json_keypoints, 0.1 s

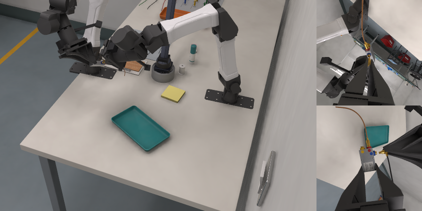R 240 -214 194, 34 55 -76, 31 70 64, 29. L 237 -152 204, -23 -86 -45, 89 -1 -45, 7. Camera 1264 280 1028, -71 -17 -68, -26 96 4
{"right": {"points": [199.4, -280.1, 285.4, 232.6, -231.4, 178.0, 247.6, -196.9, 209.4]}, "left": {"points": [265.1, -48.1, 257.4, 249.2, -151.8, 197.6, 225.1, -151.6, 209.8]}}

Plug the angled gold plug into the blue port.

{"right": {"points": [199.4, -280.1, 285.3, 234.2, -227.9, 181.2, 246.1, -200.5, 206.2]}, "left": {"points": [263.6, -48.9, 255.8, 244.5, -152.7, 197.8, 226.7, -152.5, 206.8]}}
